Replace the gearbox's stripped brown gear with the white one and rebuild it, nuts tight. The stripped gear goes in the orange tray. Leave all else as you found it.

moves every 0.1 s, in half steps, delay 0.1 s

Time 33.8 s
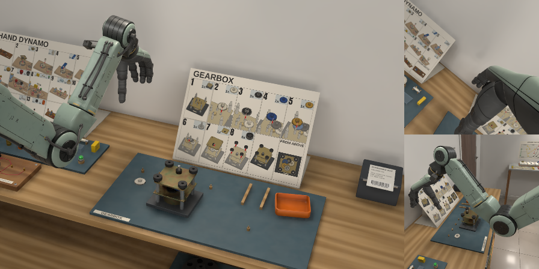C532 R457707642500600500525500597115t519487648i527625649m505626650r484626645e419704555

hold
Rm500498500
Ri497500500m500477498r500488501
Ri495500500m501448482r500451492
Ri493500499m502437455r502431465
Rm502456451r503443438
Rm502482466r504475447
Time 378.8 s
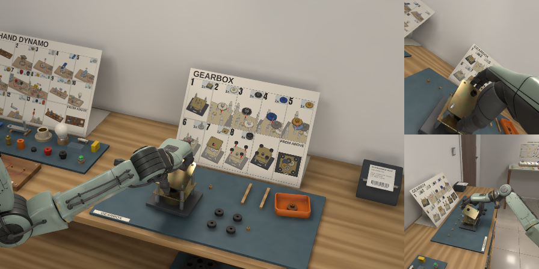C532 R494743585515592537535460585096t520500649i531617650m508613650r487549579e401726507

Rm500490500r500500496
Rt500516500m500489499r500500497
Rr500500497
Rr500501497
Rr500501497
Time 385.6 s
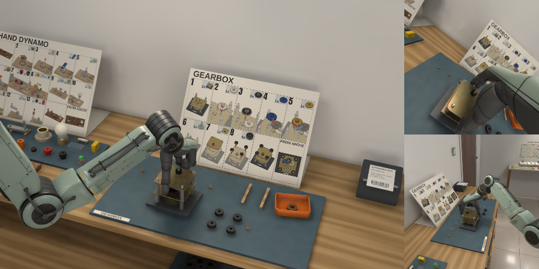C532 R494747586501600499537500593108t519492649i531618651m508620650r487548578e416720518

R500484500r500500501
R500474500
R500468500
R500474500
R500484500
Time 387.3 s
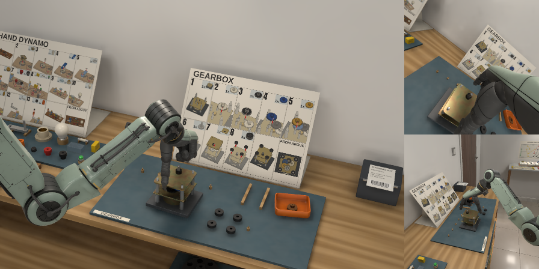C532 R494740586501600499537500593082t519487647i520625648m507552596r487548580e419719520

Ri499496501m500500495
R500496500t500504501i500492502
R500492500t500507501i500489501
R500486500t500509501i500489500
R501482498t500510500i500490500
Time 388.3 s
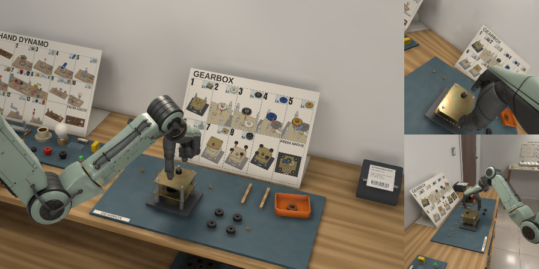C532 R497736584501600499540500592047t520509649i520598650m507552590r487548580e421718520

R535516472502514501500t500510500i500489500
R544520465500516500500t500510500i500495500
R549526461501518498500t500510500i500496500
R553532457501520498500t500502499i500495499m500500499
R554538455500522500500t500498500i500498500m501500500
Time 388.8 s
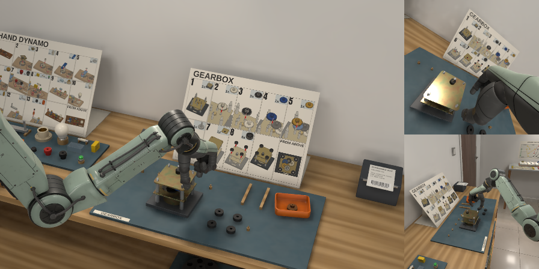C532 R509742574500600501554499584025t519525649i520587650m508552589r487548580e423718517

R553538457500522500500t500501500
R553538457501522498500t500502500i500499500m500500501
R551538458499520497500t501509499i501491499m500500498r500500498
R548536459499520497500t500501500i499500500m499500500r500500501
R545532464501518498500t500502500i500499500r500500501
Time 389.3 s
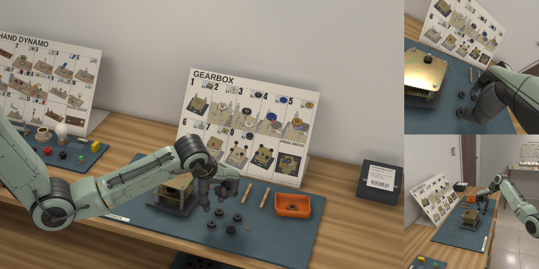C532 R523752562500600501570499572019t520528648i520581650m508552588r487548579e426717513

R538526471501516498500t499499500i499504500r500500501
R530520476499512497500
R523518481498510499500t500499500
R515512486500508500500
R510506492
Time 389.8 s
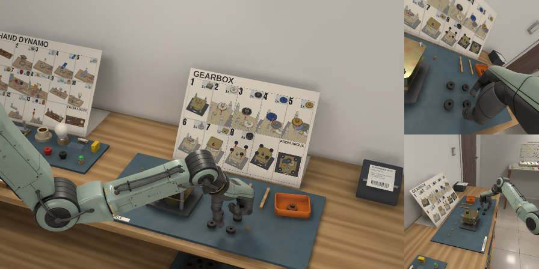C532 R532759555500600501578499562022t520527648i520584650m508552589r487548580e429716512

R505504496
hold
R500500500
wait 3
R500498500500502500500
hold
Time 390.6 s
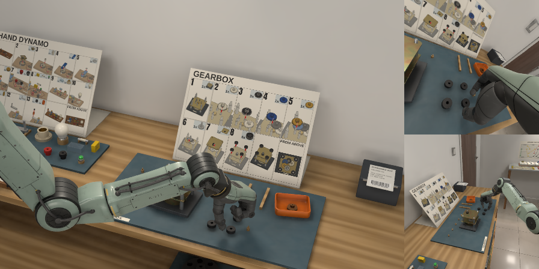C532 R533759554501600501579499562022t520527648i520585650m508552589r487548580e429716511

R500500500
hold
Ri500501500
R500504500t500503500i500498500
R501510498t500502500i500499500
R499516497t500507499i500494499m500500498r500500498
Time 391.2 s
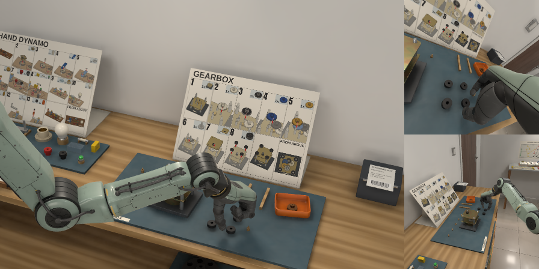C532 R534760554501600501579499561020t520528648i520584650m508552589r487548580e429716511

R500522500t500501500i500499500m500501500r500500499
R499522502t500501500i500498500
R499516502t500506499i501493499m500500498r500500498
R500510500t500498500i500501500m500500501r500500501
Rt500503500i500497500m501500500r500500501
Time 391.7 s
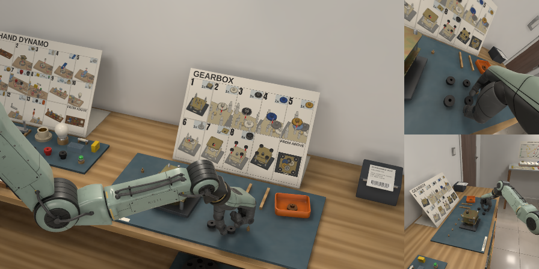C532 R534765554501600501579499561012t520534648i521578649m508552587r487548578e429716511

Rt499497501i499503501m500500502r500500502
Rt500499501
Rt500502501i500498501
Rt500504500i500495500
Rt500505500i501494500
Rt500504499i501495499r500500499
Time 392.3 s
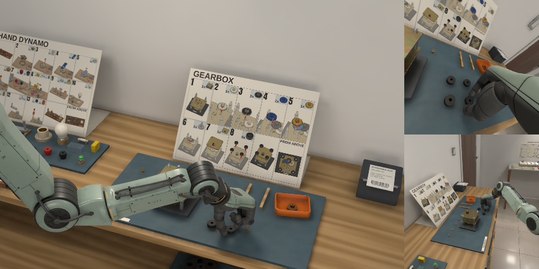C532 R534765554501600501579499561013t520533649i520580651m508552589r487548580e429716511

Rt501509498i502491498m500500497r500500497
Rt501515496i502486496m500500496r500500496
Rt501515496i502485495m500500496r500500496
Rt501516496i502485495m500500496r500500497
R500494500m500500496r500500497
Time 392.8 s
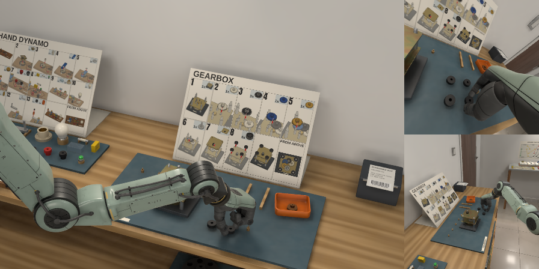C532 R534765554501600501579499561008t520537648i521576650m508552585r487548576e429716511

R500490500m500500496r500500497
R500486500m500500496r500501497
R498482499m500500496r500501497
R500478500
R500478500t502515496m500501497r500501497
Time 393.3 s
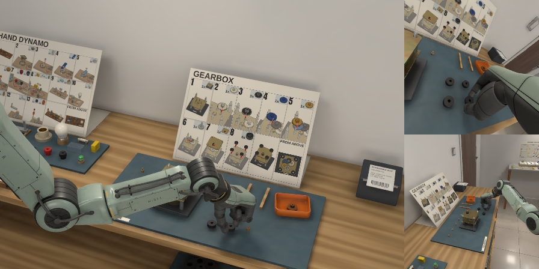C532 R534762554501600501579498561008t519537649i521576650m508552579r487549571e429716511

R500482500
R500488500
R500494500i502486496m500501499r500502499
hold
hold
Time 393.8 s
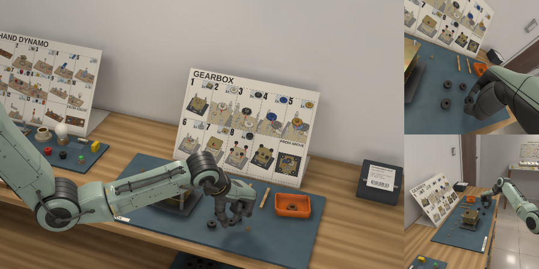C532 R534758554501600501579498561009t520537649i521576650m508554576r487551568e429716511

R497500501
R492494505
R482488510500504500500t502514496i502487496
R465478519500510500500
R449468528500512500500
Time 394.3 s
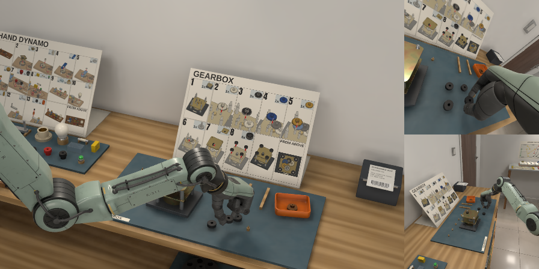C532 R531756555501600501581499559009t520537649i521576650m508554575r487552567e428716512

R433456539498516499500
R419448547498520499500t502515496i502485496
R416446548500522500500
R420448545501522503500
R433460539501518503500t501514496i501486496
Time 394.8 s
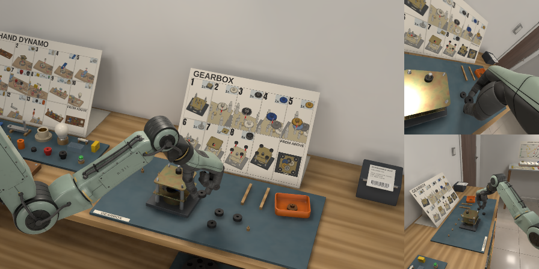C532 R511743567502600501590497544009t520537649i521576650m508554575r487552567e415721515

R448474532499512502500t501512497i501488497
R464492521499508502500t501511497i501489497
R478500513t501510497i502490497
R489502507499502502500t501508498i501491498
Ri501492498
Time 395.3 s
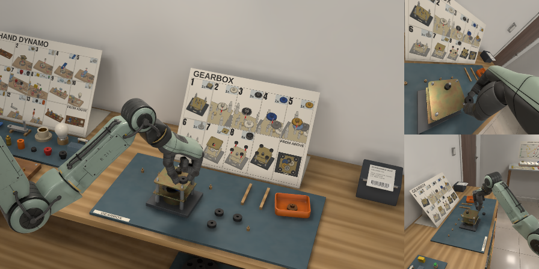C532 R500739573502600501594498535009t520537649i521576650m508554575r487552567e409723517

Rt501511497i502489497
hold
hold
Ri501488497
Rt501512497
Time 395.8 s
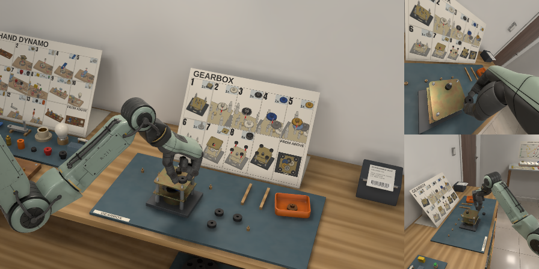C532 R499739574501600500594499535009t520537649i521576650m508554575r487552567e409723517

Ri502487496
Ri502488497
Rt501511497i502489497
R500500500
R500504500t500510497
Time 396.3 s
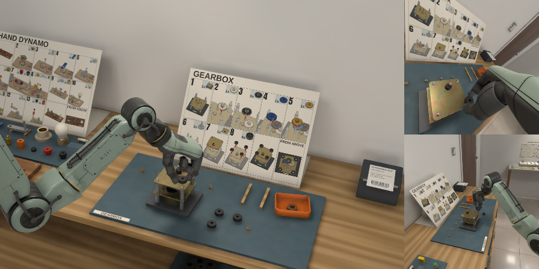C532 R500739574501600500594499535009t520537649i521576650m508554575r487552567e409723517

R500508500
R500508500
R499508502t501512497i501488496
R499508502t502514497i502486496
R500508500t502515496i502485496
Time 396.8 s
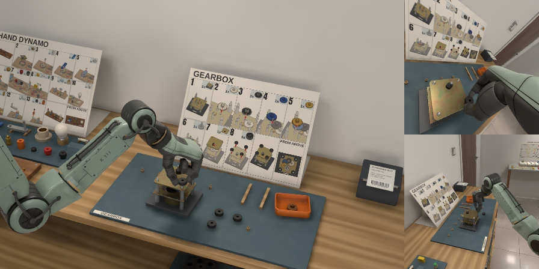C532 R499741574501600500594499535009t520537648i521576650m508554575r487552567e408723517

R500506500
R498506499i502486496
Rt501513496i502488496
Rt501510497i502490497
Rt500509498
Rt501512497i502487497
R500500500t501515496i502485496
hold
R500500500500504500500t501513496i502487496
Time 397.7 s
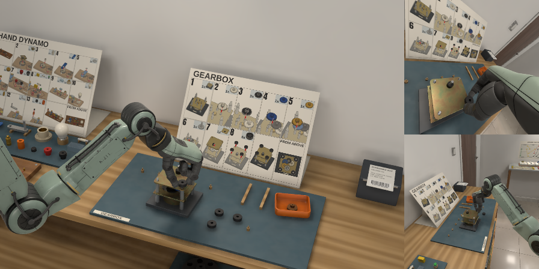C532 R499742574502600500594498535009t520537649i521576650m508554575r487552567e407723516

R500500500500530500500t501512497
R500500500500558500500t500511497i501489497
R500500500500570500500t501512497i502488497
R500500500500572500500t501513496i502487496
R500500500500572500500
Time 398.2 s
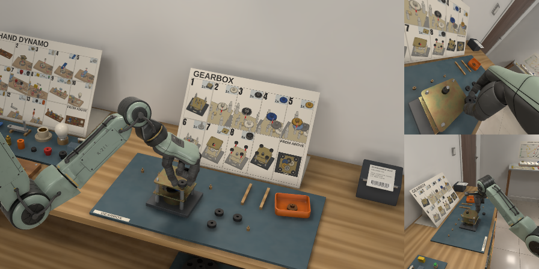C532 R499742574501600500600499498009t520537649i521576650m508554575r487552567e408722521

R499500502500572500500t501510497i501490497
R499500502498572499500t500503499i500497499
R499500502497562501500t500500501i500501500
R499498502499512502500t500499500
R499498502500456500500i500501500
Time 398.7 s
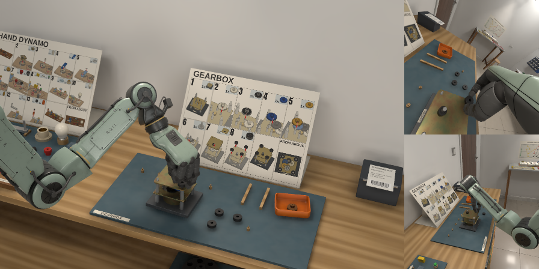C532 R499742574502600499577498437011t520536649i521577650m508554575r487552567e415717533

R497500498500432500500t500499500
R498498496500428500500t500497500i500502500
R500500500500426500500t500497500i500503500
R502500501503426499500
R500500500503428499500m500499502r500499502
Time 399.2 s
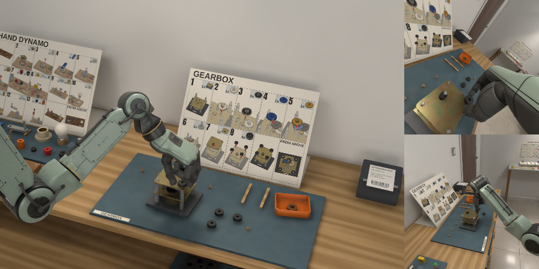C532 R499742574501600499599499488015t520533649i521581650m508554575r487552567e409722523

R499500497501428498500t500499500i499500500m500499507r500498506
R501498498501428498500i499499500r500499506
R501498498502428501500m500500507r500499507
R502500501502428501500m500500503r500499506
R502500501503428499500m500500503r500498505
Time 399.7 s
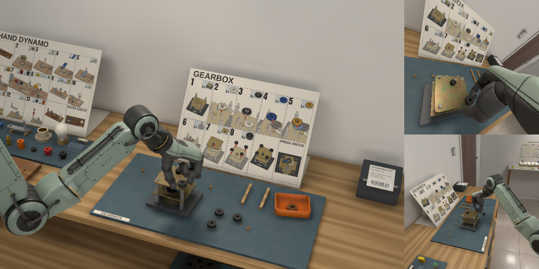C532 R499742574501600500584499554016t520532649i520582650m508553583r487550574e408723515

R501500498502430501500m500500503
R501498498502430501500
R503498499502428501500m500500503
R503500499502428501500t500501500i500497500m500500503
R502500501500428500500t500505500i501494500
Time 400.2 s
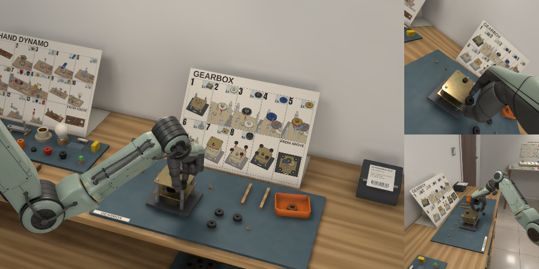C532 R499742574501600502531498595016t520532649i520581650m508553587r487548579e420719514

R502498501499428502500
R502498501499428502500t500504500
R502498501500440500500t500502499i500494498
R500498500502492501500t500508498i501489497m500500496r500501497
R498498499499544502500t501514496i503484495r500500496
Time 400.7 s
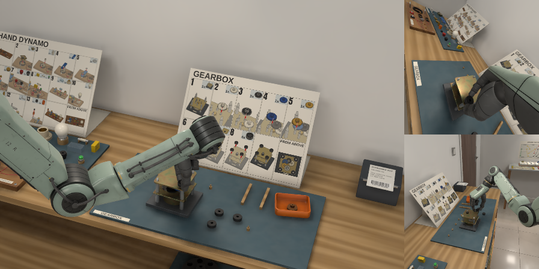C532 R500742574500600502466498594010t520535649i521577651m508553589r487548579e437710519

R498498496499568502500m500500496
R498498496500572500500t502514496i502484495m500500496r500500497
R498498499501572498500m500500496r500500497
R498498499501572498500t504513496m500500496r500500497
R498498499500572500500m500500496r500501497
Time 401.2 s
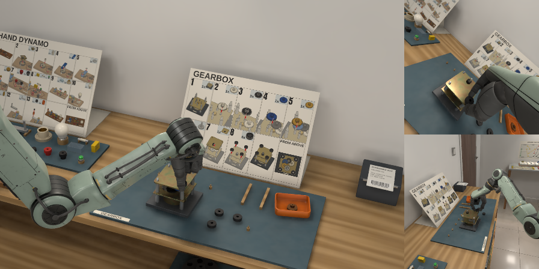C532 R500742574500600502521498598008t518536648i521575650m508553583r487549574e423718515

R498498499500574500500m500500496r500501497
R497498498499574497500
R496498500499572497500m500501497r500501497
R497498501500572500500
R497498501500572500500
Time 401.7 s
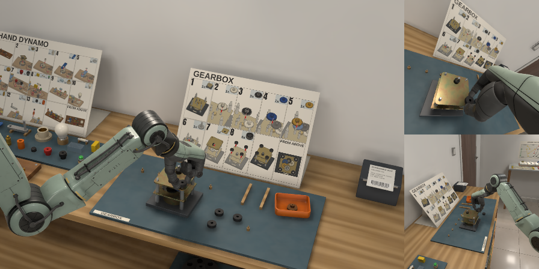C532 R500742574501600501579498562008t519537648i521576650m508553577r487550569e409723514

R497498501498572499500r500501499
R497498501498572499500
R497498501498572499500
R497498501498572499500
R496498502500572500500
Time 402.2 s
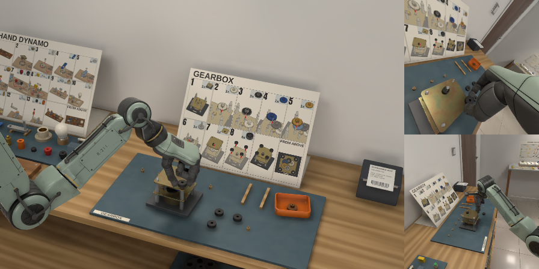C532 R499742574502600501600498498009t519537648i521575650m508554576r487551567e408722520

R498498503500574500500t502510498i502488497
R499498502497572501500t501503499i501496499
R498496503497566501500t500499500i500501500
R498496503499542502500
Rt500499500
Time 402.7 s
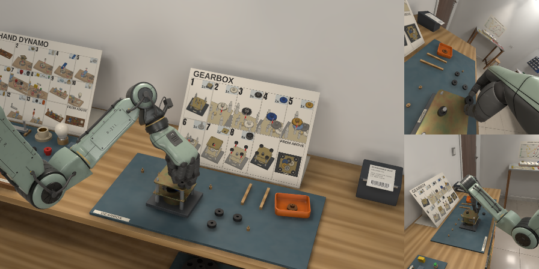C532 R499742574502600499577498436011t519536648i521577650m508554576r487551567e416716533

Ri500500499
Rt500497500i499501499
hold
Rt500499500i499501500
R500502500500484500500
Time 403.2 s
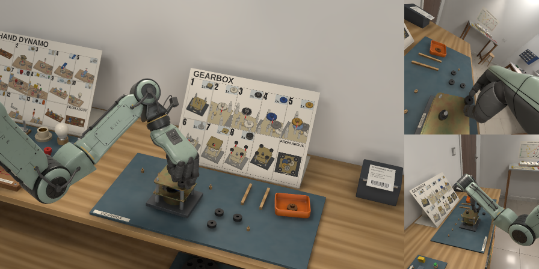C532 R499742574501600499573499431014t519533648i520580650m508554576r487551567e417715535

R500502500500456500500
R499500497500436500500i500499500
R498498496501430498500t501499500i500501500m500499506r500498505
R498500499501428498500i500501500m500498509r500499506
R500500500501428498500r500499506
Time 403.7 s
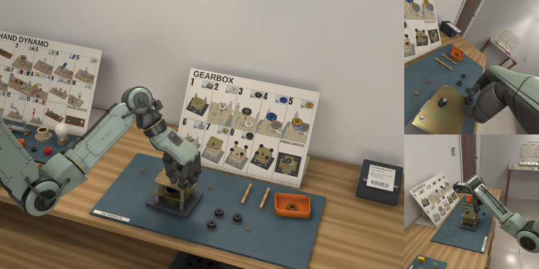C532 R499742574501600499595499468014t519533648i520580650m508553577r487551569e411720526

R501500498501428498500t500499501m499500506r500499506
R501500498500428500500m500500503r500499505
R501500498502428501500m500500503r500499504
R501500498503428499500m500500503
R500500500503430499500r500500502
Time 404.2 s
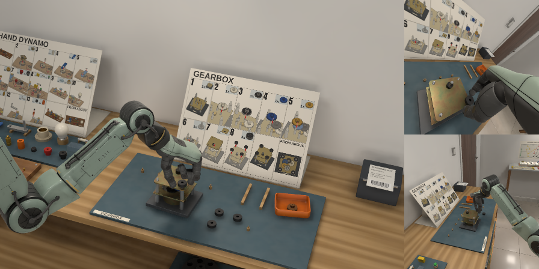C532 R499742574501600500593499536016t519531649i520581650m508552587r487549578e407723516

R500500500502430501500r500500501
R501500498502428501500m500501501
R503500499500428500500
R503500499500428500500
R502500501501428503500
